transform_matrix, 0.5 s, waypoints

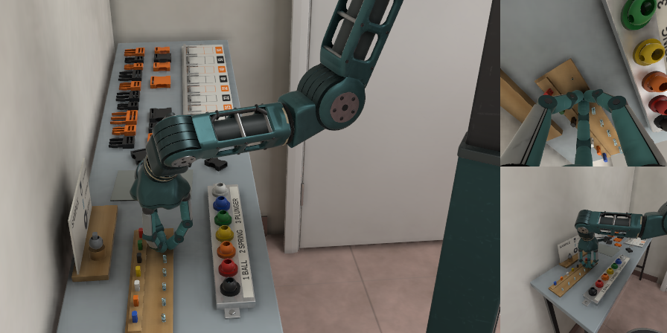R 377 263 26, 0 0 -100, -89 46 0, 2, tips 0 -10 152, 8 5 153, -8 4 153. Base. Camera -186 1033 738, 39 -77 -51, -89 -46 0
matrix: -0.462 -0.887 0.000 0.377 -0.887 0.462 0.003 0.263 -0.003 0.001 -1.000 0.026; gripper: 0.002; thumb: 0.000 -0.010 0.152; index: 0.008 0.005 0.153; middle: -0.008 0.004 0.153
base: 0.000 0.000 0.000

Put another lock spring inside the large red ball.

matrix: -0.463 -0.887 0.000 0.343 -0.887 0.463 0.003 0.265 -0.003 0.001 -1.000 0.062; gripper: 0.000; thumb: 0.000 -0.005 0.149; index: 0.001 0.000 0.148; middle: 0.000 0.000 0.148
